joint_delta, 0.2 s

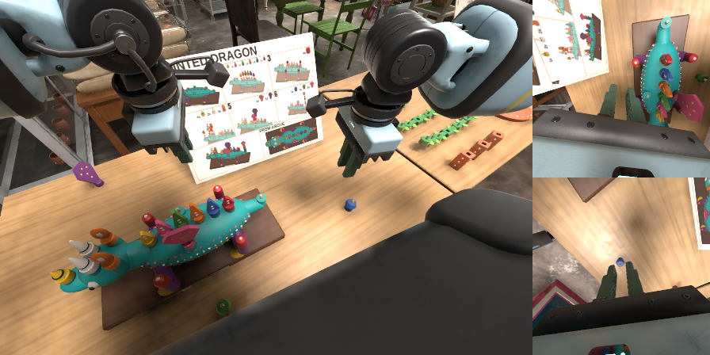R joints 125 66 -84 132 99 -97 -10, 381 -281 159, -1 -1 -100, 97 -24 0, 18. L joints 143 14 -101 97 -77 79 -24, 498 1 204, 16 -5 -99, -96 24 -17, 17. Torso joints 361. Base. Camera 198 -30 473, 56 -24 -80, -39 -92 0

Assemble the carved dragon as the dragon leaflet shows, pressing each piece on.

R500498500499500499501500 L500501500501499499500500 B501501482
